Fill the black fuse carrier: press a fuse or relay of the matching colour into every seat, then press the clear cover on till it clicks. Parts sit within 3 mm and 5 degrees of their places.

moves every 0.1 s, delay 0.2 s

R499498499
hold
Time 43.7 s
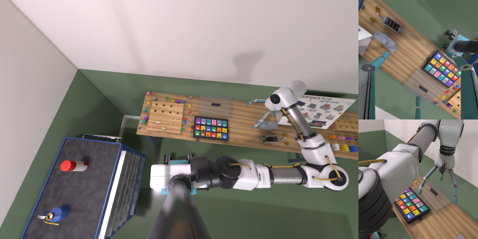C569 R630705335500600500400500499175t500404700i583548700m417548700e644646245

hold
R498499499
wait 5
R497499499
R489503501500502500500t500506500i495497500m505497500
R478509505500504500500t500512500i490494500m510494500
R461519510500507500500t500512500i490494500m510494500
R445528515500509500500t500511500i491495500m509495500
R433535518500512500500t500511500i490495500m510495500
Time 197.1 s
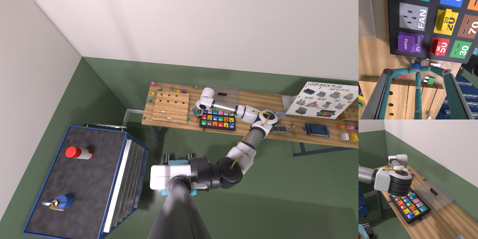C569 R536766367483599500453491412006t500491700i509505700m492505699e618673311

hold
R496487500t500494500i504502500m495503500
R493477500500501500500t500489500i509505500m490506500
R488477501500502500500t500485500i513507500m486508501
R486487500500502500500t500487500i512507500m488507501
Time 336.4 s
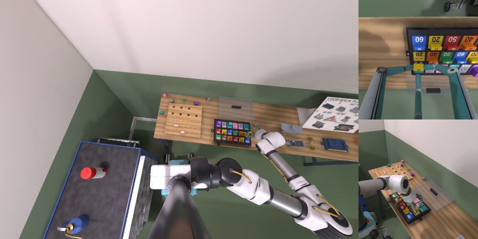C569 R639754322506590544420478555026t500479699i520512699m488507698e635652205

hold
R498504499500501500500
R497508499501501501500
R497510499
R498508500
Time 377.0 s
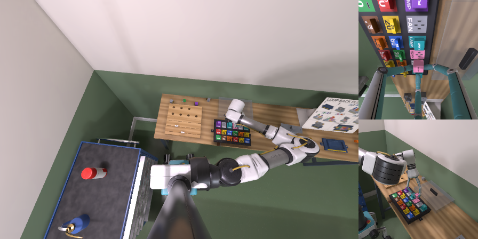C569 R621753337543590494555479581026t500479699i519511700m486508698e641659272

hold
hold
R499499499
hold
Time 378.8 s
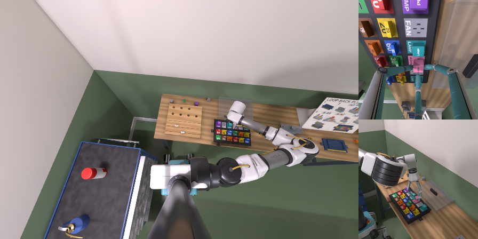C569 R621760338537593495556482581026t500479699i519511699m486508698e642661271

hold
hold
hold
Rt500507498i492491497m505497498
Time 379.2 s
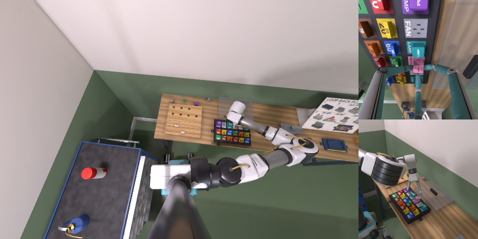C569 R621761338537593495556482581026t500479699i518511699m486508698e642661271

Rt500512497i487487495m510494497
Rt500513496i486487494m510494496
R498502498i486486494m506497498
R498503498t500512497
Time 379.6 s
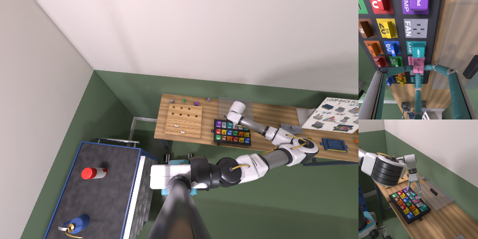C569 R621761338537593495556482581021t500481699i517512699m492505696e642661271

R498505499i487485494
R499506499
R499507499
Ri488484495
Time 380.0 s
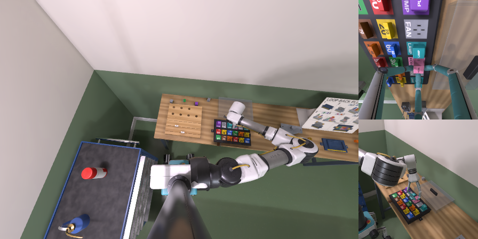C569 R620762338537593495556482581020t500481698i517512698m492505696e642661272

R499505499
Ri489483495
hold
hold
R499503499t500506499i495491498m503499499
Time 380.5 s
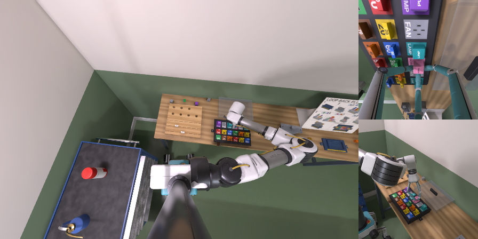C569 R621762339537593495556482581020t500481698i516512698m492505696e642661273

R499501499t500501500i500500501m500500501
R499500499t500499500i501500500m499500500
R500498499t500498500i501500500m499501500
R499496499t500498500i502500500m498501500
Ri501500500m498501500
R499496499
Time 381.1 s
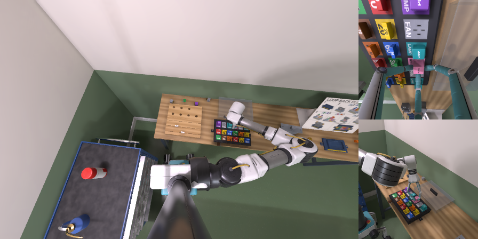C569 R620762338537593495556482581024t500478699i518514699m491505696e642661272

hold
R499495499500500501500t500501500
R499492499501500502500
R499488499501500505500i499499500
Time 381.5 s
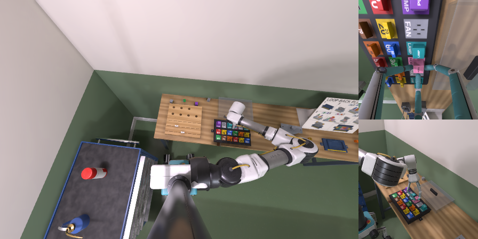C569 R620762338537593495556482581026t500478699i519514699m489506696e642661271

R499486499502500508500
R500486499502501512500
R500488499502501514500
R500492499502501514500m497502501
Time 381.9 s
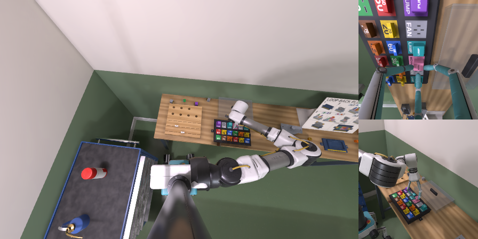C569 R620759338532595496557484581025t500478699i518513699m489506696e642660268

R500495499502500513500t500499500i501499500m493504502
R499498499502500509500t500498500i502499500m492504502
R499498499501500505500i502499501m494503502
Rm497502501
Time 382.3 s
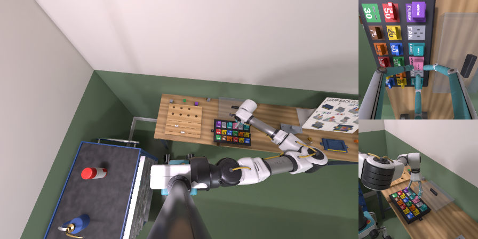C569 R619757338516599498559492580030t500478699i519512699m483510698e644657260

Rt500499501
hold
hold
R499500499t500505500i495497500m504498501
R498501499t500511500m509495501
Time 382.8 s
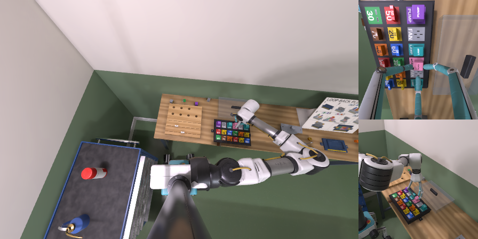C569 R619757338514599498560493580034t500476700i520512700m480511699e644657259

R498502499t500506500i495497500m504498500
Rt500505500i495497500m505497500
Rt500504498i494497498m506497498
R499501499500501500500t500512496i487492495m515492495
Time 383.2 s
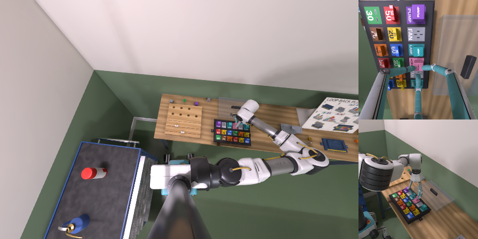C569 R619757338514599498560493580020t500484700i515509700m486508700e644657259

R499504499t500501500i500499500m499500500
R499509498t500496502m495502502
R498513498t500495502i505503502
R498517498t500495502i504503502m498501501
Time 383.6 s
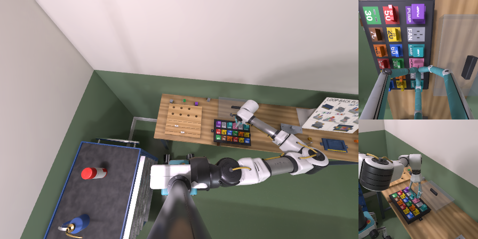C569 R619758338514599498560493580005t500492698i508504698m493504698e644658260

R499517499t500494502
Rt500492503i506503503
Rt500490504i508503504
Rt500489505i509503505
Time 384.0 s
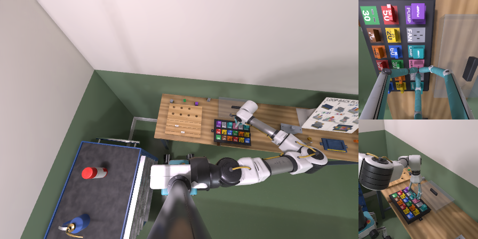C568 R620760339514599499560492579006t500493697i506505697m489506700e645658262

Rt500488505i510504505
Rt500487506i511504505
R499507498t500497503i503501503m503498500
R499497498t500508497i487492495m519490492
R494489506500493501500t500523489i469481483m536480480
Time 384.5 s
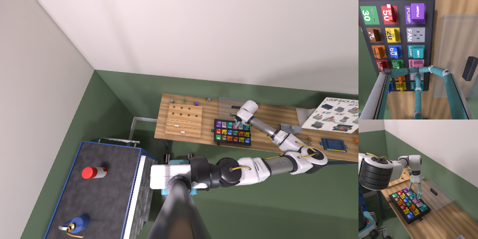C568 R620760340514599499560492579006t500493698i506505698m489506700e645658262

R485482519501480502500t500529485i463477476m539478475
R472480534502465504500t500523490i469481482m532482482
R462486546503452505500t500493504i505502503m497503503
R463492546503454505500t500498502i497497500m505498499e493500531
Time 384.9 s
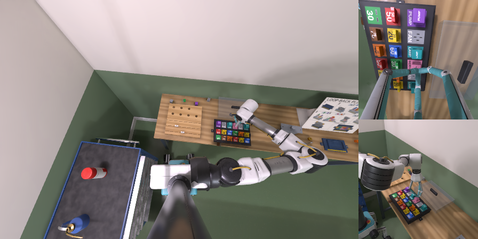C569 R616757342512599500551493586000t500496695i502503697m495502697e644658261

R475496531503468503500t500494503i505502502m497503502
Rt500498501i503501501
Rt500499501
Rm499501500
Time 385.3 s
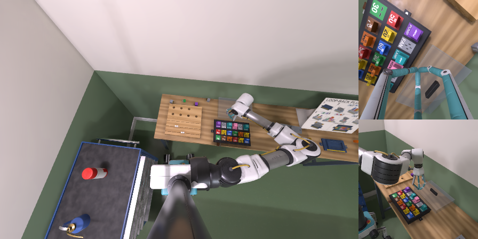C569 R606756355506600507508492599003t500491699i506504699m494503699e642660270

hold
R498496500500499500500
R497488501500498500500
R493482507501492500500
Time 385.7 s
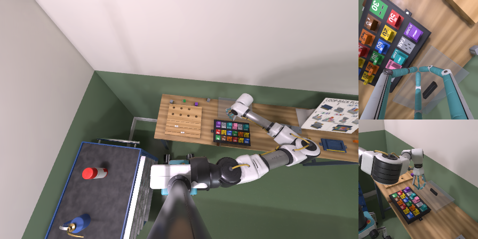C569 R606756356505600508506492599005t500491699i507504699m492505700e642660271

R483485520503478501500
R472492535505464501500
R463499548507451501500
R458502555508445500500
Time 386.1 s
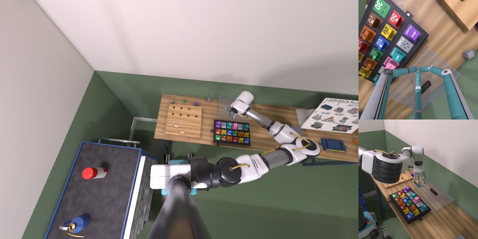C569 R603752360504599510493490599005t500491699i507504699m492505700e642659272

R455503557510442499500e483506541
R454504557512441498500e482506540
R455504557515441496500e480506539
R456504557516442495500e479508537
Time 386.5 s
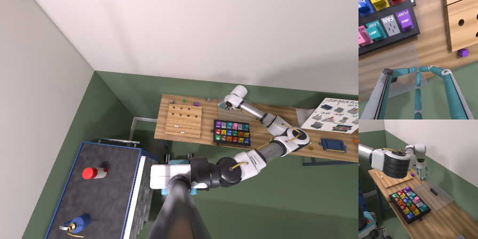C569 R587754380493598520431481570005t500491699i507504699m492505700e636662288

R458504553517446494500e479508535
R463506546515453494500
R474510533512466495500
R484512520508479497500
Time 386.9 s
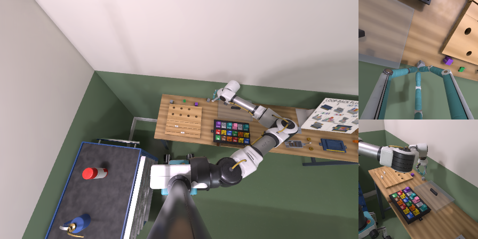C569 R573755399483594529403479514005t500491699i507504699m492505700e629664300

hold
R496505502
R499501499
hold
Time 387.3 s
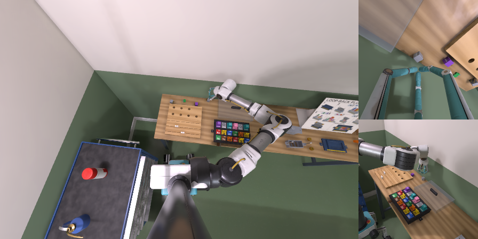C569 R569758404480593532402481494005t500491699i507504699m492505700e626666303

hold
R500506499500493500500
R500515499500486499500
R500525499500480499500
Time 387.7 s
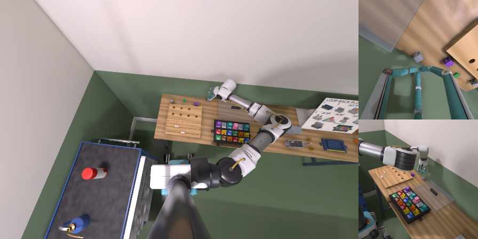C569 R569758404480593532402481493005t500491699i507504699m492505700e626666303

R499529499501479500500
R499526499500485500500
R499520498500491500500
R498511496
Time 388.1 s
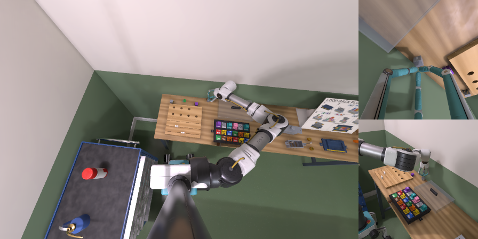C569 R569766404474593527405481474005t500491699i507504699m492505700e625668304

R497505493
R495502489
R495502488t500498501
R495502487i502500501
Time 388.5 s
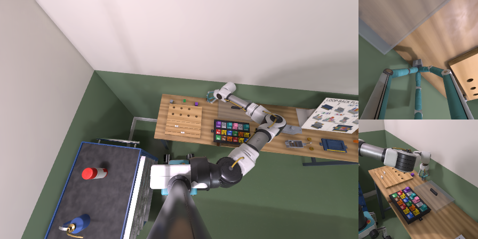C569 R569770403473593526407482469004t500492699i506504699m492505700e624670306

R495502488
R497501491t500497501i503501501
R497499494
R498494496
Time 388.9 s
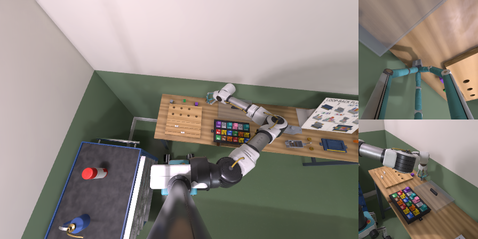C569 R568770400473593526407482469004t500492699i506504699m492505700e625670304

R499489498t500496502i503501501
R499489499t500497501e502493499
R499491499t500501500i500499500
Rt500502499i499499499
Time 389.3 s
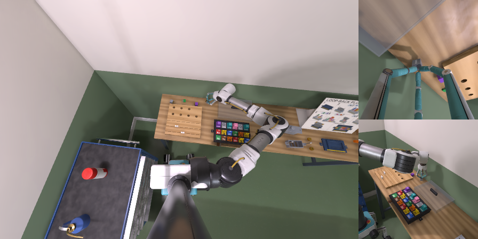C569 R567767399473593526407482469008t500489701i509505700m492505700e626669303

hold
hold
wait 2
R499490499501498501500t500497500i502502500m498501500
R500483499502495504500t500492500i507505500m493504500
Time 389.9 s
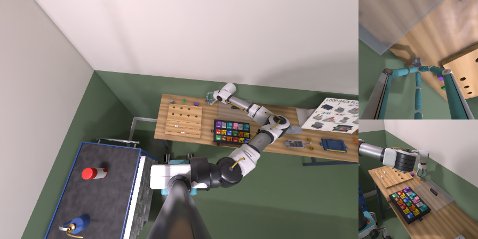C569 R567767399473593526407481469006t500491700i508504699m492505700e626668303

R503480499506486510500t500487500i512507500m488507500
R506483499510478517500t500485500i514508500m486508500
R507492501513476519500
R505501502512480516500
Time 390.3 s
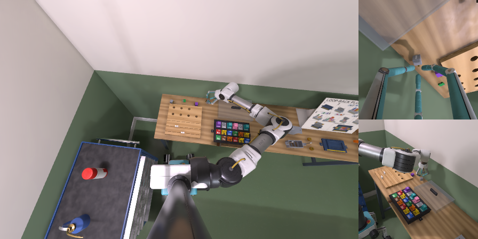C569 R567762399465590526411477461028t500479700i517510699m483510700e628667301

R502506501509487510500
hold
hold
hold
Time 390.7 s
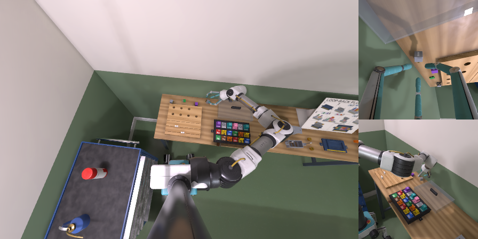C569 R568762400445579527426469440044t500472700i525514699m476514700e629670297

R499499499
hold
R499501499
R499507498500498500500
R499513498499497500500
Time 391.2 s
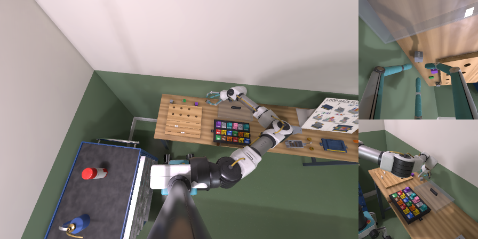C569 R568762400445579527427469439044t500472700i525514699m476514700e629671297

R499519498499496500500
R499521499
R499521499e491510508
R499518499e492508506
